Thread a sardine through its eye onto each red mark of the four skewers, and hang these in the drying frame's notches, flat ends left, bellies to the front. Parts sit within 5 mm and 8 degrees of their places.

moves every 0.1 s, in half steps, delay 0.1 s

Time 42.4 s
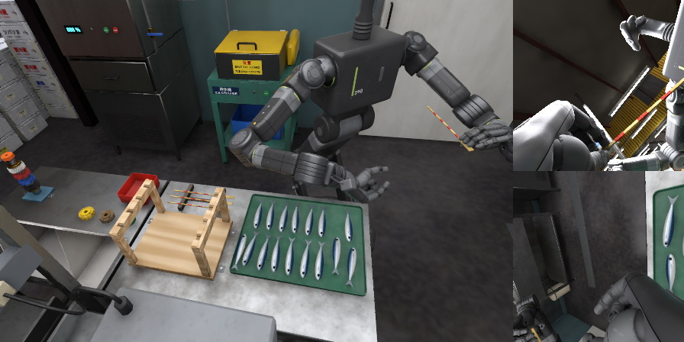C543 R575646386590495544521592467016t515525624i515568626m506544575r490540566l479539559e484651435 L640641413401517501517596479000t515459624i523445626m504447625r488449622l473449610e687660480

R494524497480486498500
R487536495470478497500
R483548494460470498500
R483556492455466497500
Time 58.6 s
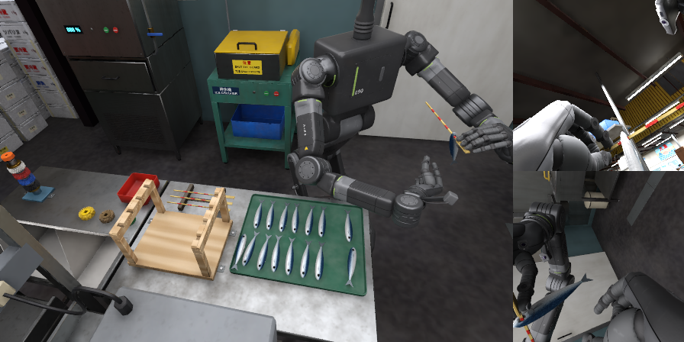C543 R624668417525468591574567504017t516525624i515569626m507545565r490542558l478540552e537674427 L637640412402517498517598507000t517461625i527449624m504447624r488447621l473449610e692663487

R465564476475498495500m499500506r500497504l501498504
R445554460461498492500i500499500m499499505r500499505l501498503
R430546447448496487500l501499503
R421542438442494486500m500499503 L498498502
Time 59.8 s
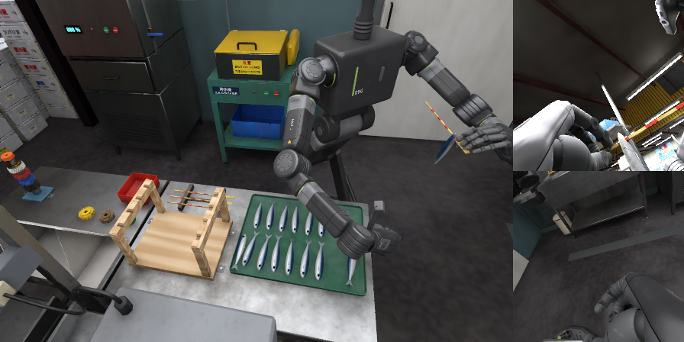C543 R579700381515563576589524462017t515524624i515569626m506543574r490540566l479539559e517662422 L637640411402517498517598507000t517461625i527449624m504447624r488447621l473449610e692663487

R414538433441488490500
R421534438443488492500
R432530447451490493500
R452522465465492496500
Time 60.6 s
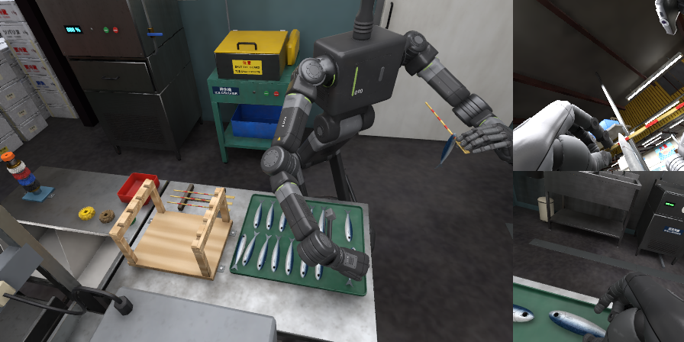C543 R559711364514591540594500466017t515524624i515569626m506543574r490540566l479539559e509661424 L637640411402517498517598507000t517461625i527449624m504447624r488447621l473449610e692663487

hold
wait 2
R502496504
hold
hold
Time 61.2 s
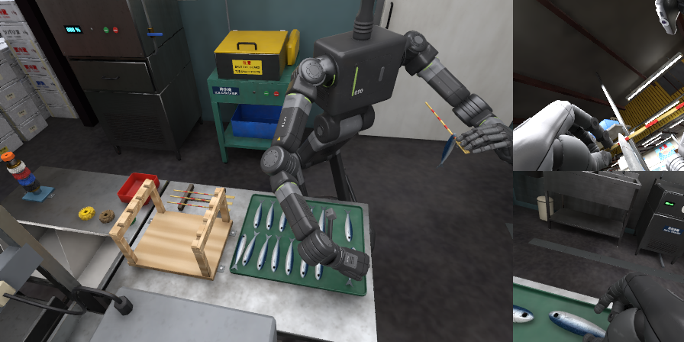C543 R559711364514591540594500466017t515524624i515569626m506543574r490540566l479539559e509661424 L637640411402517498517598507000t517461625i527449624m504447624r488447621l473449610e692663486

hold
R502506504
R502516504
R502528504
R502534502
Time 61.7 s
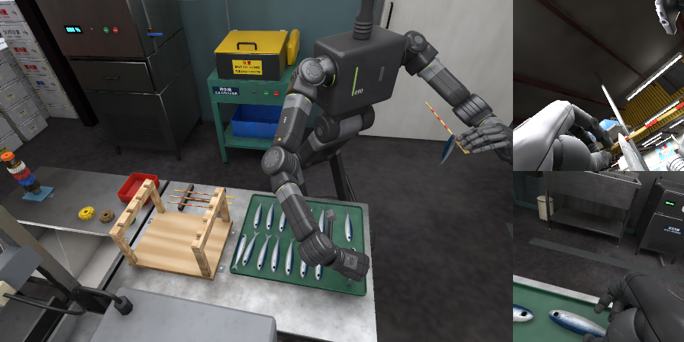C543 R559714364514591540594500466017t515524624i515569626m506543574r490540566l479539559e510662424 L637640411402517498517598507000t517461625i527449624m504447624r488447621l473449610e692663486

R500530504
R500518504t500503500i500495500
R500508504t500505500i500493500
L500498504
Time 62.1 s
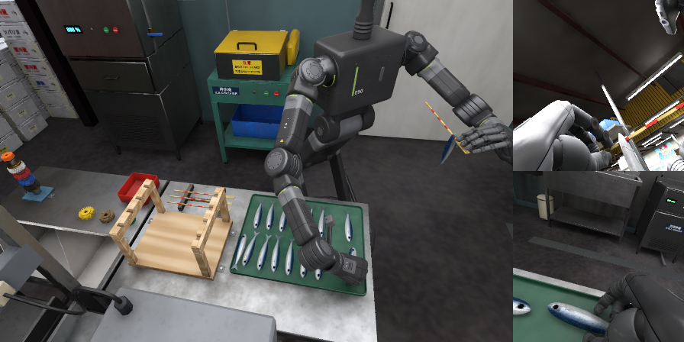C543 R559718364515591540594500466013t515526624i515566626m506543574r490540566l479539559e512663424 L637640411402517498517598507000t517461625i527449624m504447624r488447621l473449610e692663486

R500500502t499505500i500492499
Rt500504500i501492499
Rt500504499i501494498
Rt500513496i502487496m500500498r500500498l500500499
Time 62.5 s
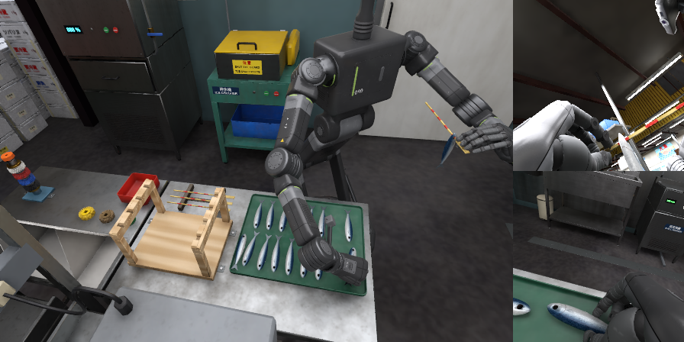C543 R559718364514591540594500466009t516529625i516562626m506543574r490540566l479539559e512663424 L637640411402517498517598507000t517461625i527449624m504447624r488447621l473449610e692663486

Rt501521493i503480492m500500497r500500497l500500497
R500498504t501523491i504478491l501500497
R500492504t501523492i504478491m500500497r500500497
R500484504t501519494i503481493m500500497r500500497l501501498
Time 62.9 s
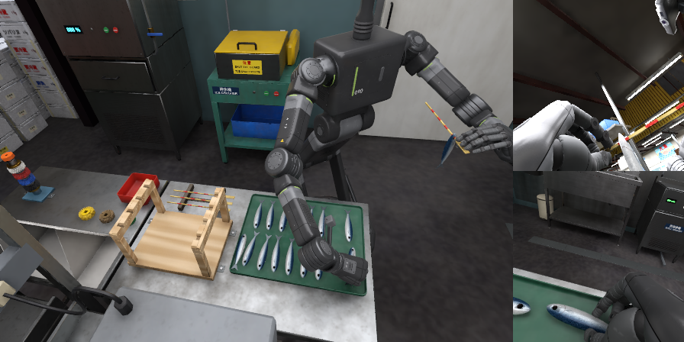C543 R559718364514591540594500466006t515531624i518561626m506543571r490540563l479539556e512663424 L637640411402517498517598507000t517461625i527449624m504447624r488447621l473449610e692663486

R507470513504500500500t501511497i499487496m500500497l500500498
R517460526512502501500t502509498i501489497m500500497r500500497l500500498
R529452549523504504500m500500497r500500497l500500498e479496506
R542448570531504505500m500500497l500501498
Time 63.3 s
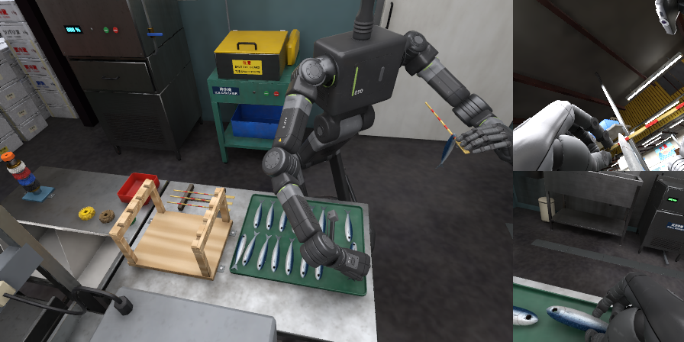C543 R562712369514587546593504464008t515530624i516561626m506543567r491540559l479540554e508663425 L637640411402517498517598507000t517461625i527449624m504447624r488447621l473449610e692663487

R552448589539506506500t502513496i502487495m500500497r500501498l500501498
R557450600545508507500t502516495i502485495m500500497
R560452604545508507500t502518495i502483494m500501498r499501498l500501499
R560452606545508507500t503520494i503481493r499501499l500501499
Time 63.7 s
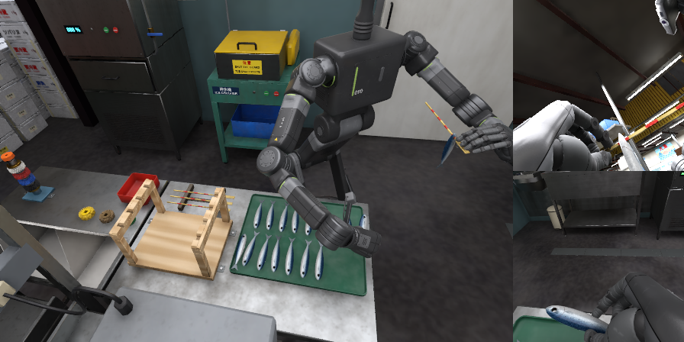C543 R573701388513572568591518463007t515530624i516560626m506544564r490541557l479541552e505665429 L637640411402517498517598507000t517461625i527449624m504447624r488447621l473449610e692663487

R560452608545508509500t503522492i504479491m500501499
R560450610545508509500t503523492i504478491r500502499e495512513
R558450610545508509500t503522492
R556450609545508509500i500478490
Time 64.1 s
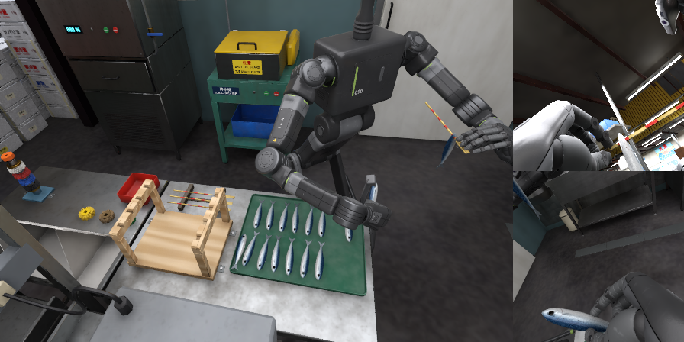C543 R585691410514549586588534466007t515531624i519560626m506545563r490543556l478542551e503668432 L637640411402517498517598507000t517461625i527449624m504447624r488447621l473449610e692663486

R554450609545508509500
R554448611545508509500
R554448609545508509500
R554448611545506511500
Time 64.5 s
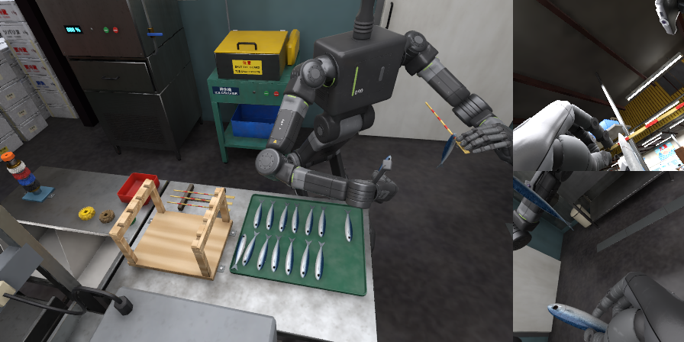C543 R596681432516522596583549475007t516531624i515560625m506545563r490543556l478542551e504672435 L637640411402517498517598507000t517461625i527449624m504447624r488447621l473449610e691663486

R552448611545506511500
R550446613547506511500t502519494i503481493
R548444611547508511500t503521493i504479492
R546444610547506511500t503522492i504478491
